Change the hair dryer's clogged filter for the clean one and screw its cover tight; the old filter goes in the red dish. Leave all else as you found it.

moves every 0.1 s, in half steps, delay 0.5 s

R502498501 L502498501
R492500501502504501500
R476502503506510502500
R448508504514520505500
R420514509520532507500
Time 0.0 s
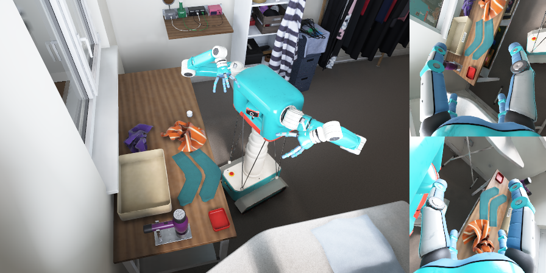C548 R531750572518565426402508483126t500427623i572500623m500572623r428500623e473761639 L594746459425564518529508595126t500573623i573500623m500427623r427500623e683759474

R400516519524542507500
R389516531527546507500e510474571
R387516545525548506500e520464588
R389514556524548505500e526464590
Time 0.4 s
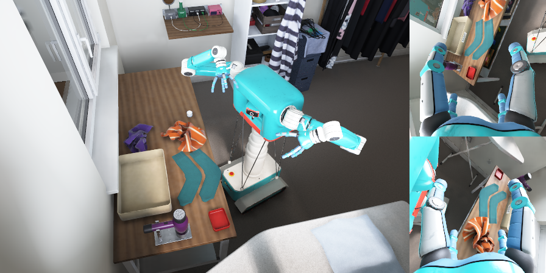C548 R527751572514568428401508488126t500427623i572500623m500572623r428500623e473761640 L594746459425564518529508595126t500573623i573500623m500427623r427500623e683760474

R394512569525548503500e535460589
R400508578523548502500e537464578
R411506586522546501500e543466575
R418504594520544500500e543474567
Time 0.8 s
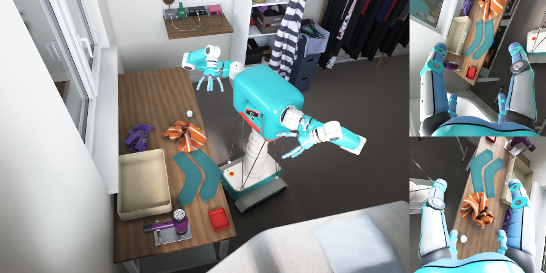C548 R504755577490580441402502520126t500427623i572500623m500572623r428500623e474757652 L594746459425564518529507595126t500573623i573500623m500427623r427500623e683759474

R427502598518544498500e537488558
R440502595517540497500e532494548
R455502576512532497500
R473500552508522499500
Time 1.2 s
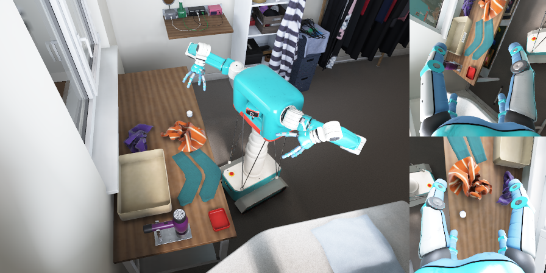C548 R480758593471589464416494553126t500427623i572500623m500572623r428500623e481749671 L594746459425564518529507595126t500573623i573500623m500427623r427500623e683760474

R487498528504512501500
R497498510
R500498503
hold
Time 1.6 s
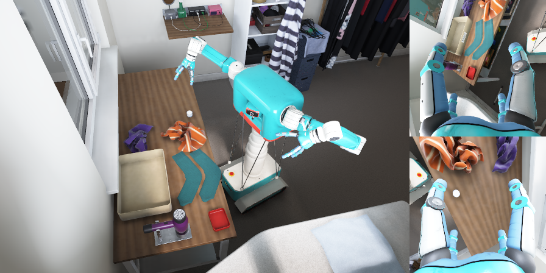C548 R465760616465593487437487577126t500427623i572500623m500572623r428500623e491745686 L594746459425564518529507595126t500573623i573500623m500427623r427500623e683760474

hold
hold
hold
R503496500
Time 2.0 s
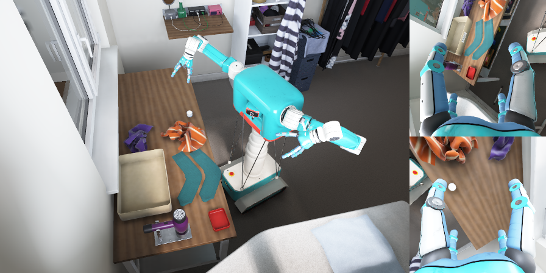C548 R463760620465593491442486580126t500427623i572500623m500572623r428500623e492745687 L594746459425564518529507595126t500573623i573500623m500427623r427500623e683760474

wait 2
R500500500t500501500i499500500m500499500r501500500
R500510497503496500500t500509500i491500500m500491500r509500500
R497526493506492499500t500512500i488500500m500488500r512500500
R495554489510488500500t500511499i489500499m500489499r511500499
R497578488513482499500t500508499i490500499m500490499r510500499
R500598486514476498500t500506500i489500500m500489500r511500500
R506608485512474497500t500505500i488500500m500488500r512500500
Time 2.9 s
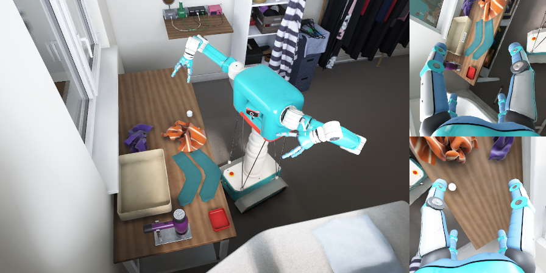C548 R463760620464593490441486580126t500428623i572500623m500572623r428500623e492745687 L594746459425564518529507595126t500573623i573500623m500427623r427500623e683760474

R515610489511472495500t500505500i488500500m500488500r512500500
R522610493509472494500t500506500i488500500m500488500r512500500
R531608498506474495500t500508500i488500500m500488500r512500500
R539606501503474495500t500509500i490500500m500490500r510500500
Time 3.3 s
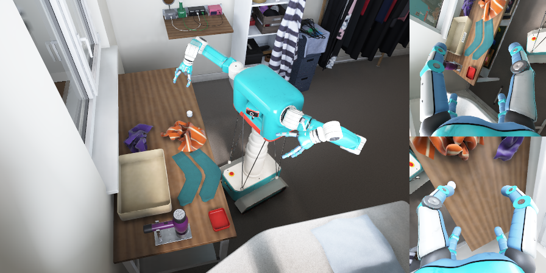C548 R462771618466594494434481573103t500441623i558500623m500558623r442500623e491748687 L594746459425564518529507595126t500573623i573500623m500427623r427500623e683760474

R539594503502478494500t500509500i495500500m500495500r505500500
R538578505499482494500t500511500i496500500m500496500r504500500
R531554505498486496500t500503500i493500499m500493499r507500499
R521532505500492497500t500514496i476500492m500476492r524500492
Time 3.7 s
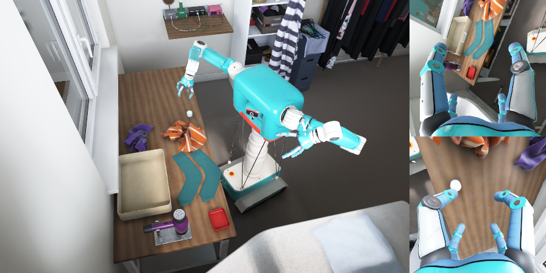C548 R465796615470595496420477556082t500448623i544500623m500544623r456500623e490756688 L594746459425564518529507595126t500573623i573500623m500427623r427500623e683760474

R510514503t500503500i498500500m500498500r502500500e502494504
Rt500514497i487500496m500487496r513500496e500492500 L500498500
Rt500498502i512500503m500512503r488500503
R502498501
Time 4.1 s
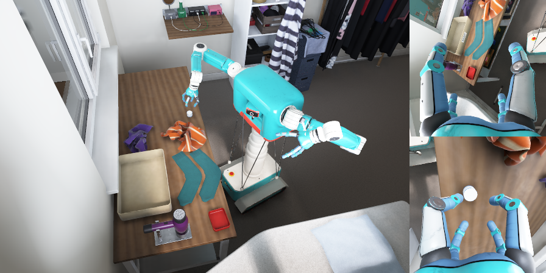C548 R473817615475596493411480541062t500460623i535500623m500535623r465500623e491763691 L594746459425564518529507595126t500573623i573500623m500427623r427500623e683760474

hold
hold
hold
hold
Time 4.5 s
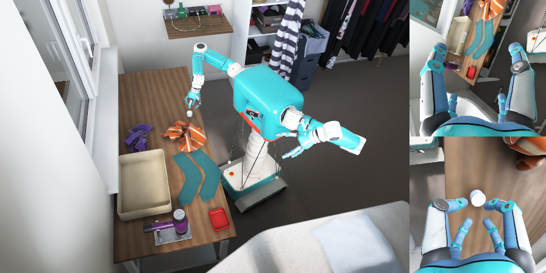C548 R475822616476597492410481538041t500469622i523500621m500523621r477500621e492762692 L594746459425564518529507595126t500573623i573500623m500427623r427500623e682760474

R496506499501496496500
R490518497504494488500
R482534494508492479500
R479546492511490474500
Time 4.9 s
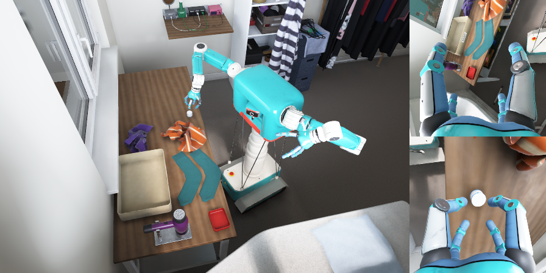C548 R475822616476597492410481538053t500466623i533500623m500533623r467500623e492763692 L594746459425564518529507595126t500573623i573500623m500427623r427500623e682760474

R483550496510492475500
R490546497508494481500
R496532499505496489500
R500518500
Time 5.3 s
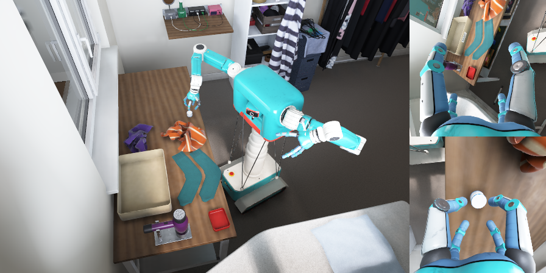C548 R474825616482598493407486535054t500466623i533500623m500533623r467500623e491764691 L594746459425564518529508595126t500573623i573500623m500427623r427500623e682760474

R500508500
hold
hold
hold
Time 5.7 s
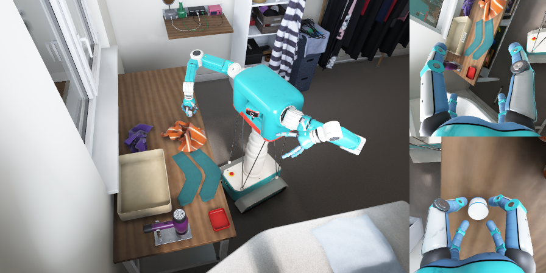C548 R471836615500600500404500529054t500466623i533500623m500533623r467500623e486773685 L594746459425564518529507595126t500573623i573500623m500427623r427500623e682760474

hold
R502498501500498500500t500509500i492500500m500492500r508500500
R502500501500496500500t500512500i489500500m500489500r511500500
Rt500508500i491500500m500491500r509500500
Rt500505498i493500498m500493498r507500498
Rt500509496i488500495m500487495r512500495
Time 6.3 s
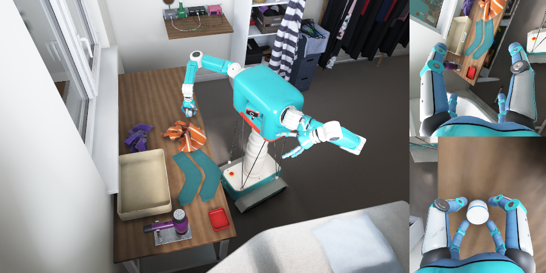C548 R471837615500600500404500529054t500466623i533500623m500533623r467500623e486774685 L594746459425564518529507595126t500573623i573500623m500427623r427500623e682760474

Rt500514494i481500492m500481492r519500492
Ri482500492m500481492r518500492
R500496500
R500488500
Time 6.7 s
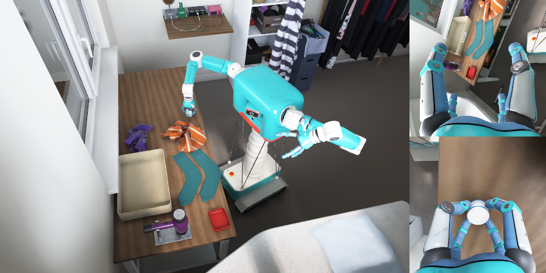C548 R471838615500600500404500527037t500476624i525500623m500526623r475500623e486774685 L594746459425564518529507595126t500573623i573500623m500427623r427500623e682760474

R500478500499500502500
R500464500497500508500
R500452497495500514500
R491446489491502523500
R482448480486502530500
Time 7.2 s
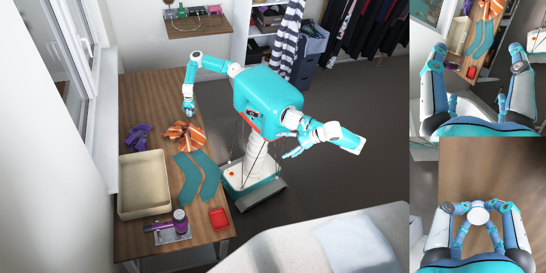C548 R471838615500600500404500527033t500477623i523500622m500524622r477500622e486774685 L594746459425564518529507595126t500573623i573500623m500427623r427500623e682760474

R475450473485500531500
R473454469485500531500
R479466475490502525500
R487478483494502515500
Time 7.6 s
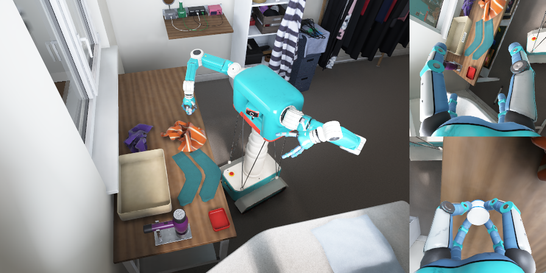C548 R471831614495600498404495527033t500477623i523500622m500524622r477500622e487770686 L594746459425564518529507595126t500573623i573500623m500427623r427500623e682760474

R494488491
hold
hold
hold
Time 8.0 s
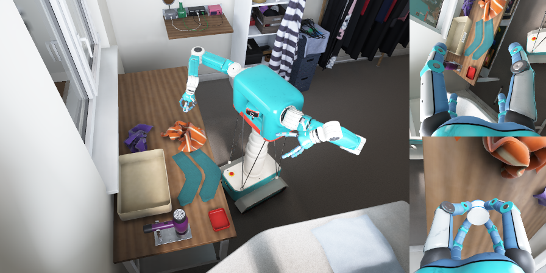C548 R465820609472595488407477530033t500477623i523500622m500524622r477500622e487767687 L594746459425564518529507595126t500573623i573500623m500427623r427500623e682760474

hold
hold
hold
R499498502
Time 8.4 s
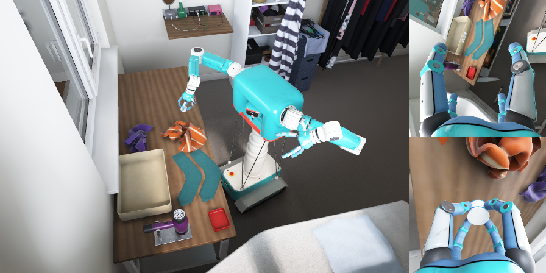C548 R463818606466593486409471531033t500477623i523500622m500524622r477500622e487767686 L594746459425564518529507595126t500573623i573500623m500427623r427500623e682760474

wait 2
R502498501
hold
L502496501
R500488500499500502500e502498501 L502488501e509476511
R500472500e502494501 L502474501e515448523
R502458501e503488500 L503458502e515434523
R502450501e501480498 L502448501e512432518
R500448500e503474500 L500448500e510434514
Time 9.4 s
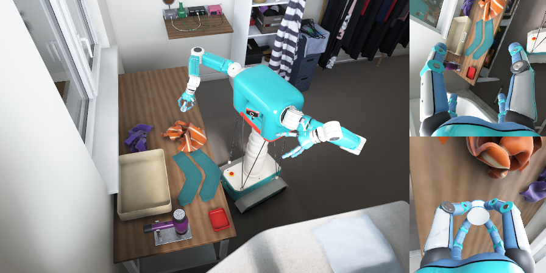C548 R463818606466593486409471531033t500477623i523500622m500524622r477500622e487767686 L594746459425564518529507595126t500573623i573500623m500427623r427500623e682760474

R500454500e501474498 L500454500e508440513
R500458500e501474498 L500458500e506446512
R500462500e501478498 L500462500e506452509
R500462500e501478498 L500460500e506452509
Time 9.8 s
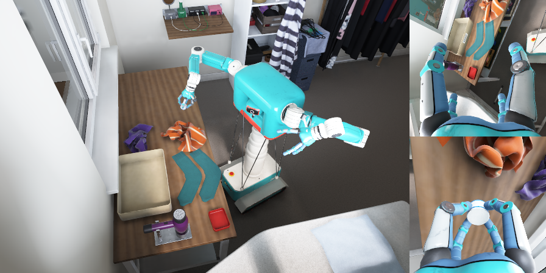C548 R463809606465593485410471531033t500477623i523500622m500524622r477500622e487764686 L594738459425564518529508595126t500573623i573500623m500427623r427500623e685747478

R502464501e501478498 L502462501e506454509
R502464501e501482498 L502464501e506454509
R500468500e502484497 L500470500e508452513
R500482500e502494497 L500482500e508460513
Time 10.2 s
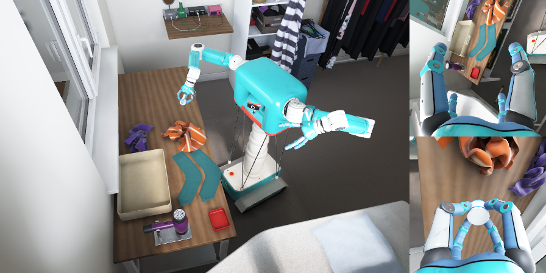C548 R463801606465593486410471531033t500477623i523500622m500524622r477500622e488759686 L594730459425564518529507595126t500573623i573500623m500427623r427500623e686737480

Re501504498 L500494500e504480508
hold
hold
hold
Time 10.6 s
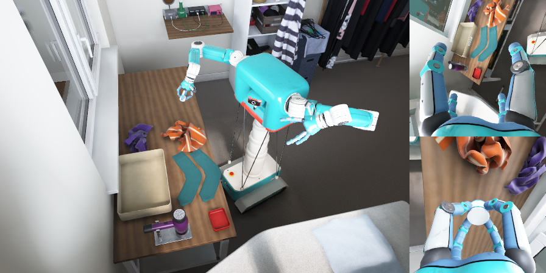C548 R463794606465593486410471531033t500477623i523500622m500524622r477500622e488755686 L594722459425564518529508595126t500573623i573500623m500427623r427500623e687726482

hold
B501500503
B504500511
B508500523
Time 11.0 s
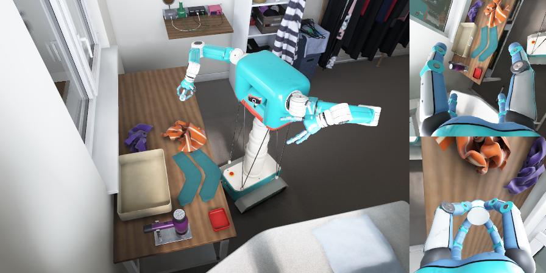C548 R463793606465593486409471531033t500477623i523500622m500524622r477500622e488754685 L594721459425564518529507595126t500573623i573500623m500427623r427500623e688721484

R500498497 B512501534
L501498498 B516501544
B520502553
B522503560
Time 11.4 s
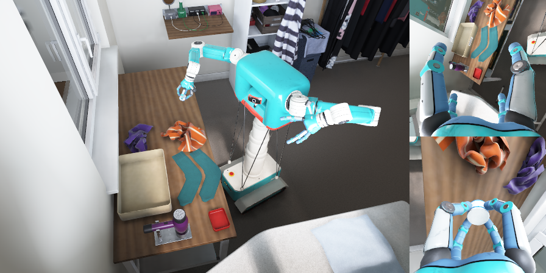C548 R463793606465593486409471531033t500477623i523500622m500524622r477500622e488754685 L594721459425564517529508595126t500573623i573500623m500427623r427500623e688721483

R500498497 L502498501 B525504565
R501498498500498500500 B527505566
B529506566
B530507566
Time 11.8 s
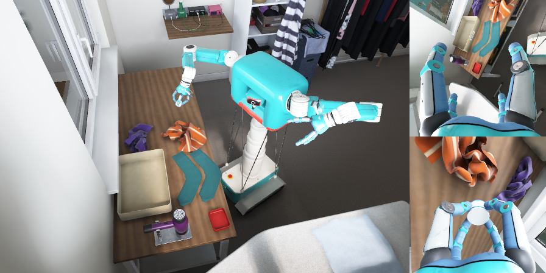C548 R456793588467593482407471521033t500477623i523500622m500524622r477500622e476754672 L603721456424564509518508598126t500573623i573500623m500427623r427500623e692721490

B530508563
L501498498 B529509560
B529511557
Ri483499493m500481491r517499493 B528513553
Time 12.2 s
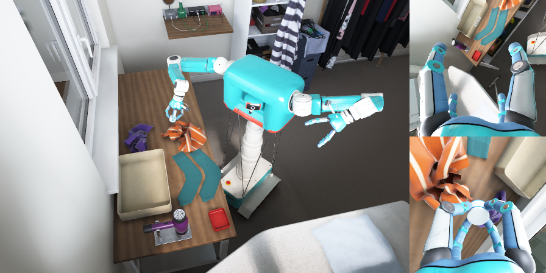C548 R450793551472593475404471499033t500477623i523500622m500524622r477500622e451754639 L622721455424564492496508600126t500573623i573500623m500427623r427500623e701721507

B526513547
B523514540
B519515531
L500498500 B516517522
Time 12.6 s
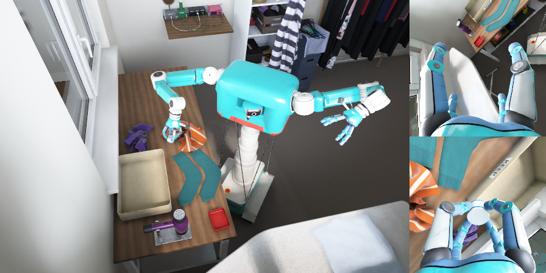C548 R452793505480593468408471474033t500477623i523500622m500524622r477500622e428754584 L644721458428564472470508595126t500573623i573500623m500427623r427500623e707721532

B512518512
R499498502 L498498499 B507518502
R499496504500502500500 B503519493
R500494507 B504519486
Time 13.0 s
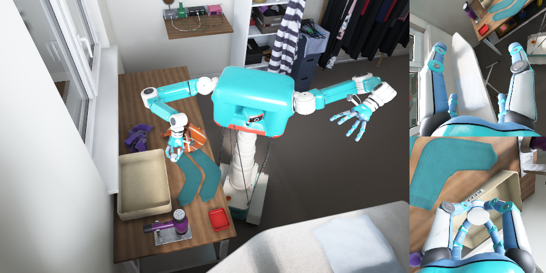C548 R459793477485593466413471459033t500477623i523500622m500524622r477500622e423754556 L655721462434564461455508589126t500573623i573500623m500427623r427500623e706721544

L502496501 B513519473
B527518454
R496502492 L495502487 B539516431
L493500490 B548514415
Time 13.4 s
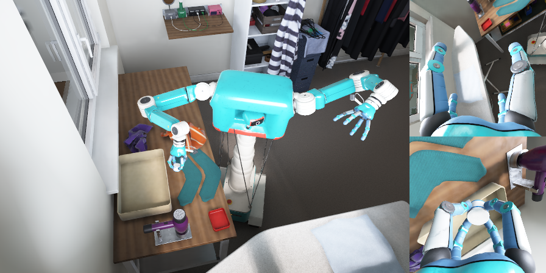C548 R462793465488593465416471453033t500477623i523500622m500524622r477500622e421754537 L659721462437564457449507586126t500573623i573500623m500427623r427500623e704721550

R498498503 L498498499 B553512404
L500498500 B556508401
Ri483499493r517499493 B554506403
Ri483499493r517499493 B549505408
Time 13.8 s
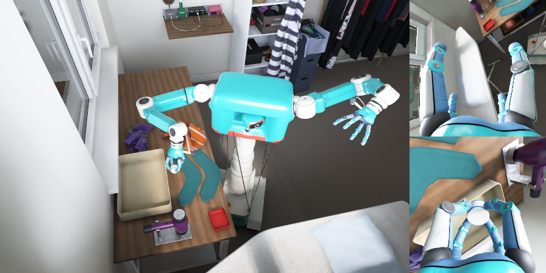C548 R457792460486593465415471457033t500477623i523500622m500524622r477500622e419754533 L654721451435564458452508587126t500573623i573500623m500427623r427500623e702721540

Ri483499493r517499493 B542502421
Ri483499493r517499493 B530500439
R499498502i483499493r517499493 B517499460
R503496502i483499493r517499493 L504496508
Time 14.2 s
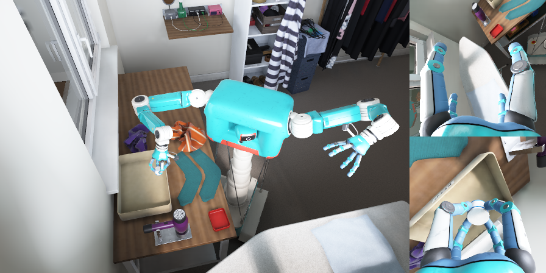C548 R436793459480593468408471473033t500477623i523500622m500524622r477500622e413754538 L628721413429564471469507595126t500573623i573500623m500427623r427500623e693721494

Ri483499493r517499493 L510496510
R504496501i483499493r517499493 L507496507
Ri483499493r517499493
Ri483499493r517499493 L500498497
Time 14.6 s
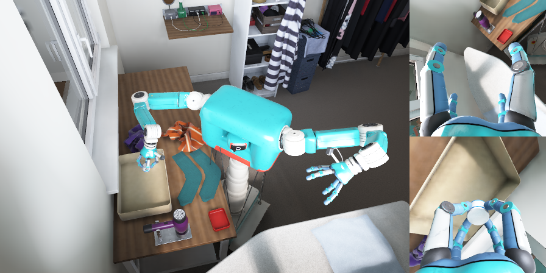C548 R422793466475593473405471489033t500477623i523500622m500524622r477500622e411754547 L602721387425564484485507599126t500573623i573500623m500427623r427500623e679721453

Ri483498493r517498493
Ri483498493r517498493
Ri483498493r517498493
Ri483498493r517498493
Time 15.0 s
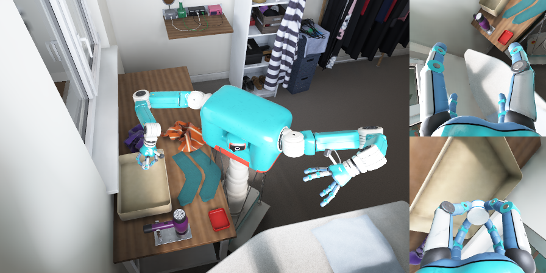C548 R422793467474593473405471491033t500477623i523500622m500524622r477500622e412754549 L601721387425564485487508599126t500573623i573500623m500427623r427500623e677721448

Ri483498493r517498493 Lt500499500i499500500m500501500r501500500 B500500500
Ri483498493r517498493 L495500497498502499500t500491500i491500500m500509500r509500500
Ri483498493r517498493 L483506486498504496500t500488500i488500500m500512500r512500500
Ri483498492r517498492 L463514469495510489500t500489500i489500500m500511500r511500500
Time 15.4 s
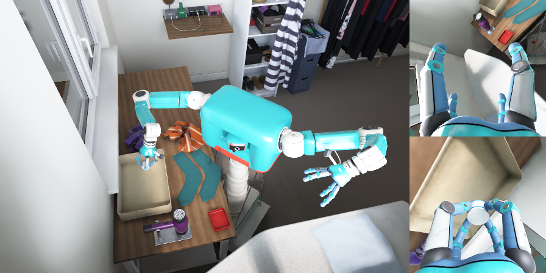C548 R421793467474593473405471491033t500477623i523500622m500524622r477500622e412754549 L601721387425564485487508599126t500573623i573500623m500427623r427500623e677721448

Ri483498492r517498492 L440522453492516484500t500492500i489500500m500511500r511500500
Ri483498493r517498493 L421532446488522482500t500494500i489500500m500511500r511500500
Ri483498493r517498493 L407538444487524481500t500495500i489500500m500511500r511500500
Ri483498493r517498493 L398538450485526480500t500495500i496500500m500504500r504500500
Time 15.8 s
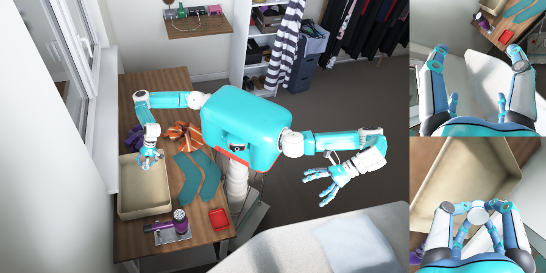C548 R421793467474593473405471491033t500477623i523500622m500524622r477500622e412754549 L600721386425564486488508599121t500567624i567500624m500433624r433500624e676721447

Ri483498493r517498493 L393540458485526480500t500494500i496500500m500504500r504500500
Rt500512495i483498493r517498493 L391542466484526481500t500497500i499500500m500501500r501500500
Ri483498493r517498493 L389544477481528482500t500493500i483500498m500517498r517500498
Ri483498492r517498492 L389544487480528483500t500499500i498500500m500502500r502500500e409502418
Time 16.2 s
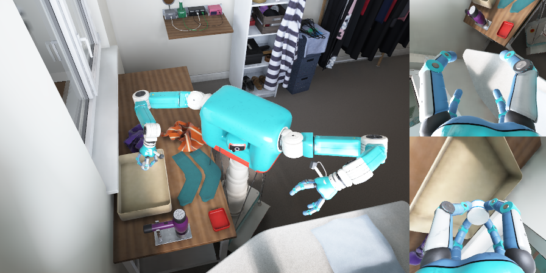C548 R421793467474593473405471491033t500477623i523500622m500524622r477500622e412754549 L583729374433574491505516598093t500555624i551500624m500448623r448500624e669716425

Ri483498492r517498492 L387542496480528483500i499500500m500501500r501500500e404500429
Ri483498493r517498493 L386542505479528485500t500499499i506500500m500494500r494500500e399506435
Ri483498493r517498493 L389544511479528488500e396510446
Ri483498493r517498493 L390546520479530488500t500498500m500498500r498500500
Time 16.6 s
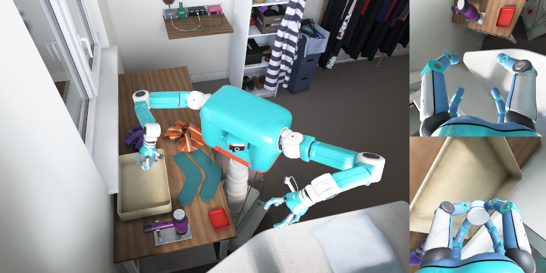C548 R421793467474593473405471491033t500477623i523500622m500524622r477500622e412754549 L560739366443582495529525592082t500549624i546500623m500454623r454500623e651716401

Ri483498493r517498493 L391546528479530488500
Ri483498493r517498493 L394546538478530489500
Ri483498493r517498493 L397546544477530491500
Ri483498492r517498492 L400544551477532491500e397506493
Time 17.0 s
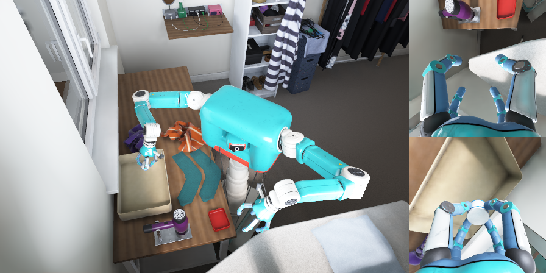C548 R421793467474593473405471491033t500477623i523500622m500524622r477500622e412754549 L538748366452587494548533581080t500548623i545500623m500455623r455500623e635717390

Ri483498492r517498492 L404546559479532492500e398504501
Ri483498493r517498493 L409546565479532495500
Ri483498493r517498493 L413546570479532495500
Ri483498493r517498493 L420542571479530495500
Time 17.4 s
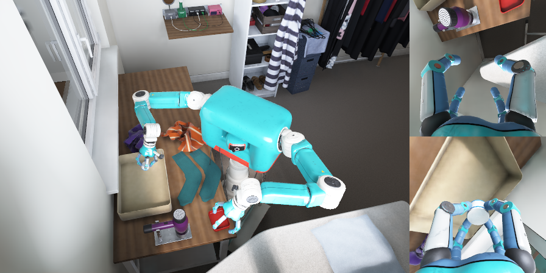C548 R421793467474593473405471491033t500477623i523500622m500524622r477500622e412754549 L514759372458590490568539562080t500547623i547500623m500453623r453500623e612719382

Ri483498493r517498493 L431540569481528496500
Ri483498493r517498493 L449530557486522500500
Ri483498492r517498492 L468518538490516500500
Ri483498492r517498492 L485508521
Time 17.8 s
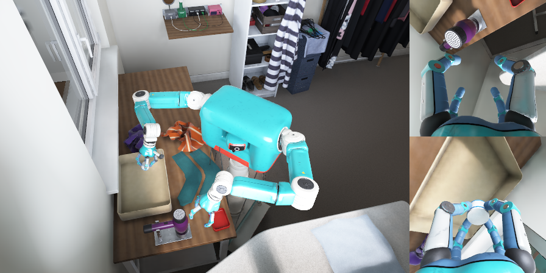C548 R421793467474593473405471491033t500477623i523500622m500524622r477500622e412754549 L493769385460591485583542537080t500546623i547500623m500453623r453500623e589721382

Ri483498493r517498493 L496502509
Ri483498493r517498493 L500498503500502500500
Ri483498493r517498493
Ri483498493r517498493
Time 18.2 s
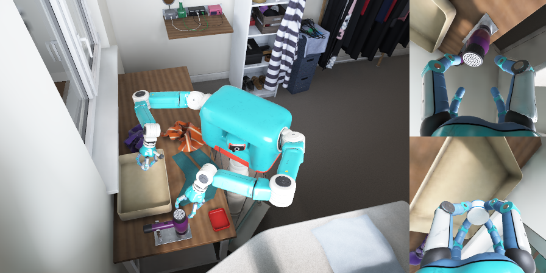C548 R421793467474593473405471491033t500477623i523500622m500524622r477500622e412754549 L479778399459589481589543515080t500546623i547500623m500453623r453500623e571724386

Ri483497493r517497493
Ri483497492r517497492
Ri483497492r517497492
Ri483497493r517497493
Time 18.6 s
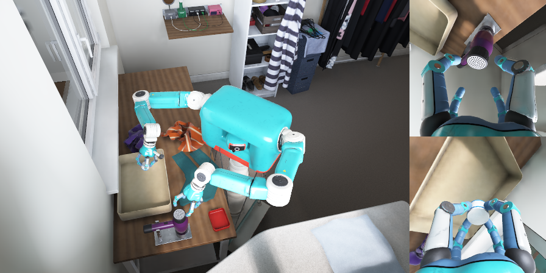C548 R421793467474593473405471491033t500477623i523500622m500524622r477500622e412754549 L478779400459589481589543511080t500546623i547500623m500453623r453500623e568724387

Ri483497493r517497493
Ri483497493r517497493
Ri483497493r517497493 L502494504
Ri483497492r517497492
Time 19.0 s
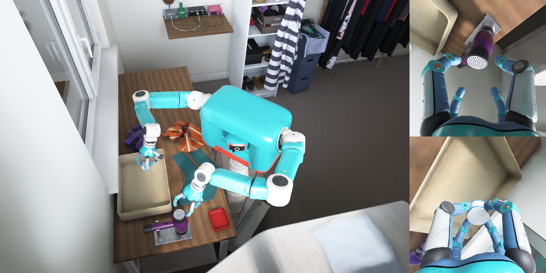C548 R421793467474593473405471491033t500477623i523500622m500524622r477500622e412754549 L478779400459589481589543512080t500546623i547500623m500453623r453500623e569724387

Ri483497492r517497492
Ri483497493r517497493
Ri483497493r517497493
Ri483497493r517497493 L500498500
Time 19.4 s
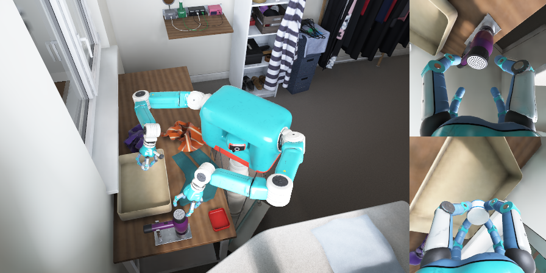C548 R421793467474593473405471491033t500477623i523500622m500524622r477500622e412754549 L478779400459589481589543512080t500546623i547500623m500453623r453500623e569724387

Ri483497492r517497492 L496502499503496495500
Ri483497492r517497492 L490510497507494490500
Ri483497493r517497493 L480516493513492482500
Ri483497493r517497493 L475524490516488474500
Ri483497493r517497493 L471530489519484470500
Ri483497492r517497492 L470532491518484468500
